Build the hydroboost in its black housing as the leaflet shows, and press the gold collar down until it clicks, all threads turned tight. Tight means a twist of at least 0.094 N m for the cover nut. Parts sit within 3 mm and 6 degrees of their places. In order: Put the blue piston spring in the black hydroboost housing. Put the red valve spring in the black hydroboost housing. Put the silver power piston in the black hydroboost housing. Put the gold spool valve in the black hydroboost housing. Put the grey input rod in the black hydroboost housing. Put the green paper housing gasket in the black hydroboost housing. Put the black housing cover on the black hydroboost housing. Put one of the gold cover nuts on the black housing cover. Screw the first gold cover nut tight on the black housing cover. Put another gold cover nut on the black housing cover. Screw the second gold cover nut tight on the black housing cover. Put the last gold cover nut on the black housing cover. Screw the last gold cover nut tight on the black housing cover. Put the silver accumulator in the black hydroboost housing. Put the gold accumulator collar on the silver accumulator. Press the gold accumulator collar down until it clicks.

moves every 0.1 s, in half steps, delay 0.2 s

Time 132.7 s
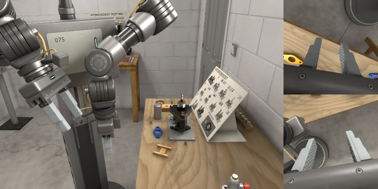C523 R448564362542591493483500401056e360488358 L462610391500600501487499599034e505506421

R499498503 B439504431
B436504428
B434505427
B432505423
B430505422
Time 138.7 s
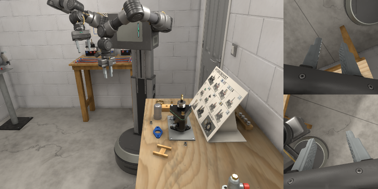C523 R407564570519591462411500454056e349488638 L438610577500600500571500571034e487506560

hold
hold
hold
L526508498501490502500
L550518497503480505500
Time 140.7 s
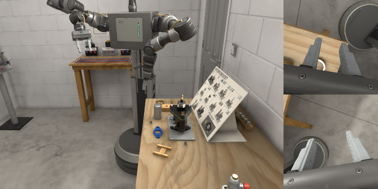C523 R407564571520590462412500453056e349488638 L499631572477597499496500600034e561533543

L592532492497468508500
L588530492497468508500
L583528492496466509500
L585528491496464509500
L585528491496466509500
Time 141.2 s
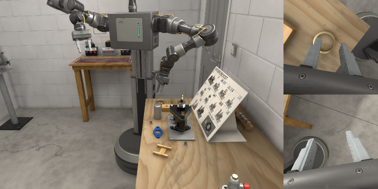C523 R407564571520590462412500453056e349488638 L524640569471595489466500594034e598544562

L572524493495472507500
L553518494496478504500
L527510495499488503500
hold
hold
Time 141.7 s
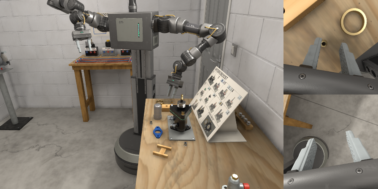C523 R407564571520590462412500453056e349488638 L543646567469592477441500581034e617544582

hold
L500504500500486500500
L502508499500472500500
L502510499500464500500
L499512498498462501500
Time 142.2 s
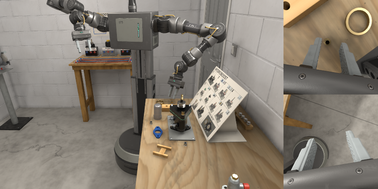C523 R407564571520590462411500453056e349488638 L544647566470592476437500578034e617544583

L499512498498462501500
L501512497500464500500
L500514496500472500500
L499518494500482500500
L497522495
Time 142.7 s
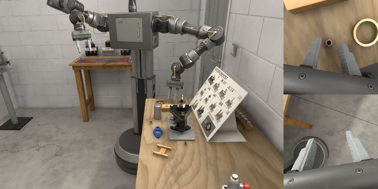C523 R407564571520590462411500453056e349488638 L545650566479592467415500553034e614549579

L496520493
L497512495499500498500
hold
hold
L501500502500500500466
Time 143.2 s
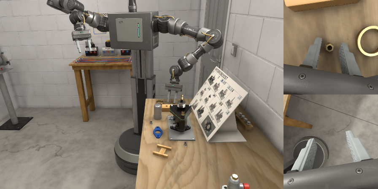C523 R407564571520590462412500453056e349488638 L544655564482592466411500546034e611552576

hold
hold
hold
hold
hold
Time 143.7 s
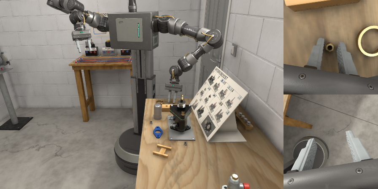C523 R407564571520590462411500453056e349488638 L544655564483592465411500546018e611552576

hold
hold
L499478498
L498456492
L495440471500498500500
L491430451500496500500
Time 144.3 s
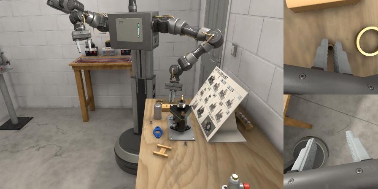C523 R407564571520590462411500453056e349488638 L544652564483592465411500546012e611552576

L488422432500494500500
L486418424502494499500
L487416421502494499500e479450468
L486416420499494498500e473452469
L482422415499494498500e469454464
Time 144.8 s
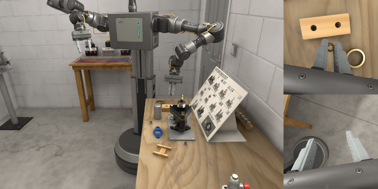C523 R407564571520590462411500453056e349488638 L541633549483592465409499542012e610541573

L478432411500494500500
L480454398500494500500
L485474389500494500500
L494486386500494500500
L502486387
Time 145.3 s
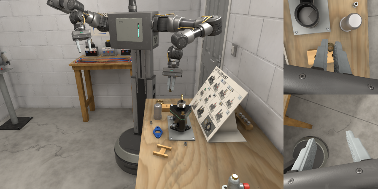C523 R407564571520590462411500453056e349488638 L536616525485592464407500537012e603531565

L505486399497496499500e463488471
L505484417497494499500
L503490445
L503502474500498500500
L503510492
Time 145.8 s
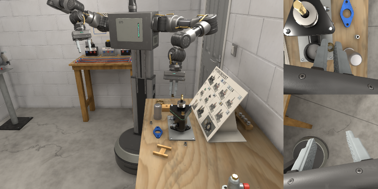C523 R407564571519590462411500453056e349488638 L536612499487592464406500533012e593528557

L502510499
hold
hold
hold
L495506489
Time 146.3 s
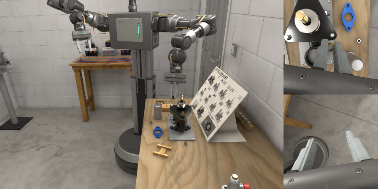C523 R407564571520590462412500453056e349488638 L536614497487592464405500533012e591529556

L488512477
L487514475
L489514479
L494510487
L498510496
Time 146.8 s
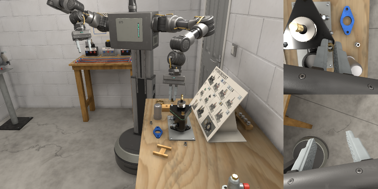C523 R407564571520590462411500453056e349488638 L534617493487592464405500533012e588530554

L500510500
L500510500
L500510500
L500512500
L500508500
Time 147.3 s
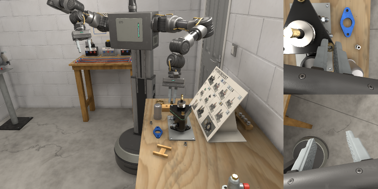C523 R407564571520590462412500453056e349488638 L533619492487592464405500533012e586532553

hold
L498502501
hold
L498502501500500500510
hold
hold
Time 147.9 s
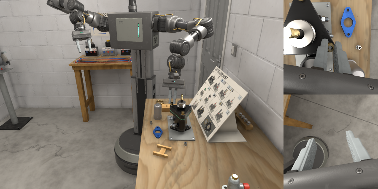C523 R407564571520590462412500453056e349488638 L534620492487592464405500532012e586532553

L500500500
L501500502502500499500
L501502502513500496500
L501502502527500491500
L501502502534500487500
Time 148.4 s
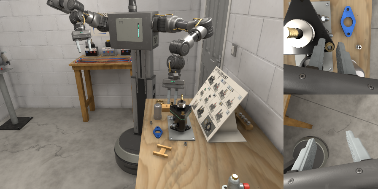C523 R407564571520590462411500453056e349488638 L533621492488593465405500533022e586533553

L499502503536500487500
L500502504535500489500
L500500504531492491500
L502498504520456495500
L501498502506416499500
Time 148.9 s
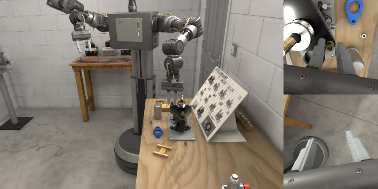C523 R406564571520590462411500453056e349488638 L534622493498600494405500532022e568531545

L501500502500396500500e499504503
L503500501500392500500
L500498500500392500500e497496499
L501502502500392500500e501496502
L497498499500394500500
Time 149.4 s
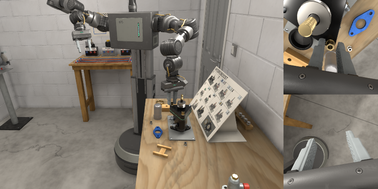C523 R407564571520590462412500453056e349488638 L534622493500600500411500455022e562532543

L500500500500392500500e499498498
L501500502500392500500
L501498502500392500500e501496497
L501500502500392500500
L500500500500390500500e498496501
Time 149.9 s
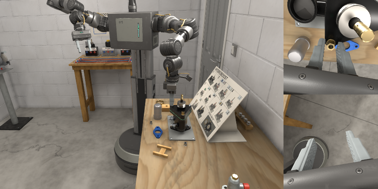C523 R407564571520590462411500453056e349488638 L534622493500600500487500401022e562532543

L500502500500392500500e497492499
L499498498500392500500
L500500500500392500500e499502498
L501500502500398500500
L500498500500436500500
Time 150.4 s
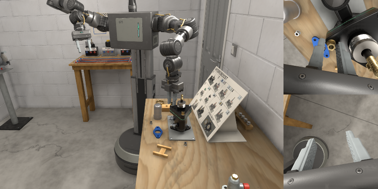C523 R407564571520590462411500453056e349488638 L534622493500600500576500434022e561532543

hold
L498500501
L498500501500500500478
hold
hold
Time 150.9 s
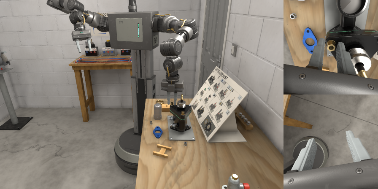C523 R407564571520590462411500453056e349488638 L534622493500600500595500468022e561533543

hold
hold
hold
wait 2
L498500501500544500500
L498500501500590500500e497482499
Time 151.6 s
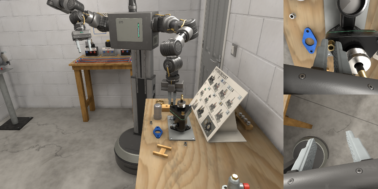C523 R407564571520590462412500453056e349488638 L534622493500600500595500468012e561533543

L498500501500608500500
L498500501500610500500
L498500501500612500500e497476499
L498500501500610500500
L498500501500610500500e500494500
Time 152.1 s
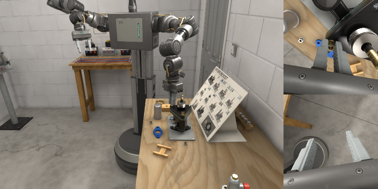C523 R407564571520590462411500453056e349488638 L534622493500600500542500409012e561529543

L498500501500610500500
L498500501500610500500e498504501
L498500501500610500500
L498500501500610500500e498506501
L498500501502610499500
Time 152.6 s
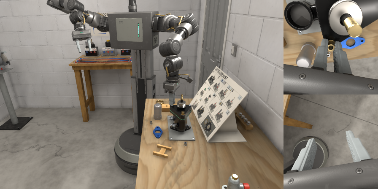C523 R407564571520590462411500453056e349488638 L534622493500600500447500415012e560527543

L498500501500610500500e500500500
L498502501500612500500e500504500
L498502501500610500500
L498502501500610500500e500502500
L498502501500610500500e503510501
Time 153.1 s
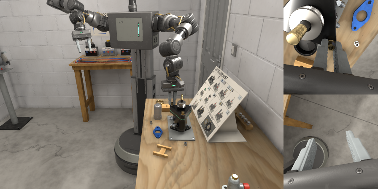C523 R407564571520590462412500453056e349487638 L534622493500600500400500499012e560527543

L498502501500608500500
L498502501500610500500e500500500
L498502501500612500500e498504501
L498502501500612500500
L498502501500602500500e500502500
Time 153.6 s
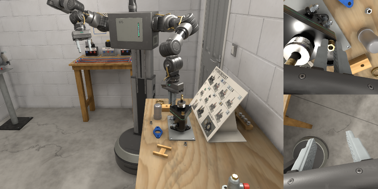C523 R407564571520590462412500453056e349488638 L534622493500600500445500584012e560527543

L498502501500564500500
L498502501500524500500
hold
hold
L498502501500500500510
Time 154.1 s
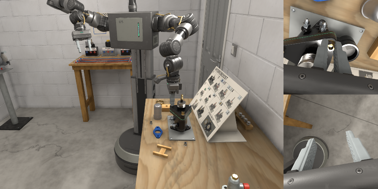C523 R407564571520590462412500453056e349488638 L534622493500600500502500600012e560527543

L498502501500500500509
hold
hold
L500500500500490500500
L501498502500452500500
L503498501500410500500
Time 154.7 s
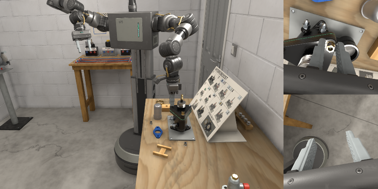C523 R407564571520590462411500453056e349488638 L534622493500600500502500600021e560527543

L502500499500390500500
L500502500500384500500
L500500500500384500500
L500500500500386500500e502508499
L500500500500386500500
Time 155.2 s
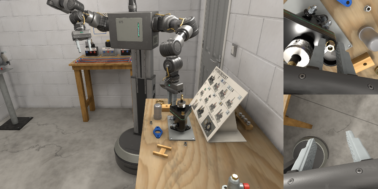C523 R407564571520590462411500453056e349488638 L534622493500600500434500575021e561531543

L498498501500384500500e500502500
L501500502500384500500e502498499
L500500500500384500500e499498498
L500500500500384500500e499496498
L500500500500384500500
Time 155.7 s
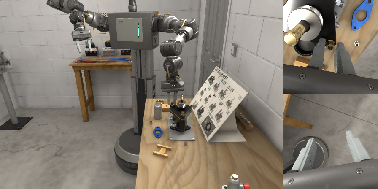C523 R407564571520590462411500453056e349488638 L534622493500600500402500480021e562533543

L500500500500384500500e500502500
L500500500500384500500e498496501
L498498501500384500500
L501500502500386500500e502502499
L501500502500384500500e500494500
